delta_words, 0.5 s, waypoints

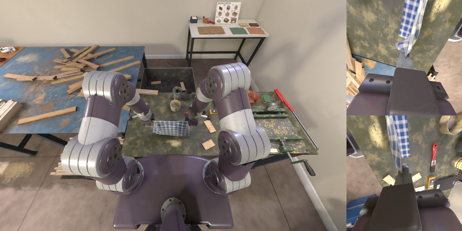R 116 684 382, 0 98 18, -2 -18 98, 4. L -159 684 386, 0 98 20, 1 20 -98, 2. Base. Head 0 57. Camera 1694, 0 84 54, 100 0 0

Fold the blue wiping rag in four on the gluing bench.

R down 50 near 50 tipnear 4 close 4 L right 1 down 51 near 49 tipnear 4 close 1 B500500500
